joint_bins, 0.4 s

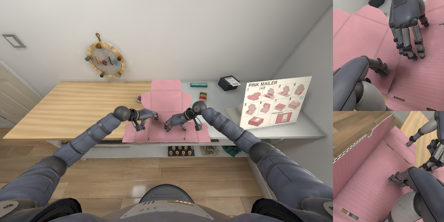R joints 40 29 -54 87 77 -68 -54, 488 -60 13, 1 2 -100, -2 100 2, 96, tips 15 -12 123, 21 104 125, 3 111 123, -13 108 121, -28 105 102. L joints 30 37 -46 105 50 -57 -3, 513 103 50, 6 -7 -100, -66 74 -10, 80, tips 15 1 124, 23 -94 125, 7 -94 125, -10 -40 66, -21 -39 59. Torso joints 724. Base. Head 0 50. Camera 124 1 632, 64 0 -76, 0 -100 0

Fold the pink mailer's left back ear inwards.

128 128 128 128 128 128 128 255 128 128 128 128 128 128 128 128 128 128 128 128 128 128 128 130 121 126 122 122 125 134 212 128 128 128 128 128 128 128 127 127 128 128 128 128 128 128 128 128 128 128 128 128
